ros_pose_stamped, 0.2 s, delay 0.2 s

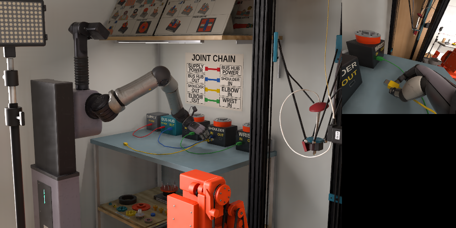R 547 -344 918, 58 -15 -80, -23 -97 1, 4, tips 13 28 104, 13 51 106, 6 38 53, -8 37 47. Base. Camera -1001 -1725 1401, 67 72 -17, 73 -68 0
pose: {position: {x: 0.5465, y: -0.3441, z: 0.9178}, orientation: {x: 0.942, y: -0.111, z: 0.314, w: 0.042}}
gripper: {position: 0.0042}
thumb: {thumb_x: 0.0134, thumb_y: 0.0276, thumb_z: 0.1045}
index: {index_x: 0.0130, index_y: 0.0508, index_z: 0.1055}
middle: {middle_x: 0.0058, middle_y: 0.0381, middle_z: 0.0530}
ring: {ring_x: -0.0082, ring_y: 0.0366, ring_z: 0.0472}
base: {forward: 0.0000, left: 0.0000, turn_left: 0.000}

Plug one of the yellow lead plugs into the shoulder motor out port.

pose: {position: {x: 0.5965, y: -0.3328, z: 0.9059}, orientation: {x: 0.948, y: -0.023, z: 0.318, w: 0.009}}
gripper: {position: 0.0000}
thumb: {thumb_x: 0.0150, thumb_y: 0.0430, thumb_z: 0.0995}
index: {index_x: 0.0160, index_y: 0.0362, index_z: 0.1004}
ring: {ring_x: -0.0081, ring_y: 0.0362, ring_z: 0.0475}
base: {forward: 0.0001, left: 0.0000, turn_left: 0.000}
